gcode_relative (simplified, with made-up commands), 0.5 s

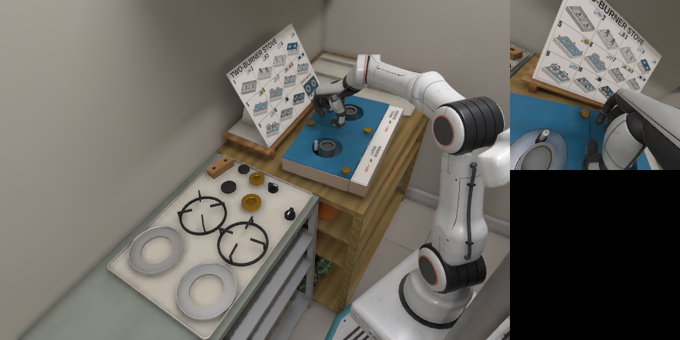R 670 -181 101, -1 -2 -100, 100 -4 -1, 21, tips 24 37 154, 24 96 156, 9 62 105, -14 57 94, -31 56 84. Base. Camera -77 595 942, 60 -36 -71, -58 -81 -8

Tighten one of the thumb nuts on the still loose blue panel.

G91 G1 X36.6 Y25.7 Z-6.8 A0.2 B0.2 C35.2 S21.2
